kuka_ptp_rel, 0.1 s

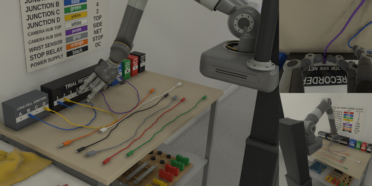R joints -10 59 -4 100 -14 -11 -61, 721 79 53, 49 6 -87, -2 100 6, 9, tips 0 -19 159, 30 95 176, 0 13 162, -30 95 177. Torso joints 946. Base. Camera -388 1323 761, 52 -76 -40, -82 -58 3

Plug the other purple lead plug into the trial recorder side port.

PTP_REL {A1 0.18, A2 0.12, A3 0.14, A4 -0.37, A5 -0.21, A6 0.28, A7 -0.07}
GRIP(0.0)
